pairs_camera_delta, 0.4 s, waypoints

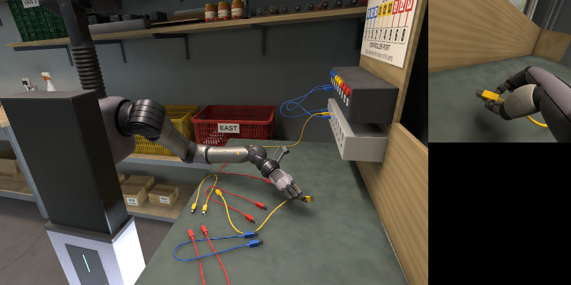R 271 170 752, 69 73 4, -5 10 -99, 2, tips 15 30 104, 14 50 105, 6 38 53, -8 36 47. Base. Camera 521, -7 -92 -39

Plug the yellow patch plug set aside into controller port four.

position x=+5 y=-55 z=-21 rotation rx=+9.5 ry=+5.7 rz=-7.1 grip=-2 thumb thumb_x=+0 thumb_y=+11 thumb_z=-3 index index_x=+2 index_y=-12 index_z=-4 middle middle_x=+0 middle_y=+0 middle_z=+0 ring ring_x=+0 ring_y=+1 ring_z=+0 | base forward=-1 left=+0 turn_left=+0.0
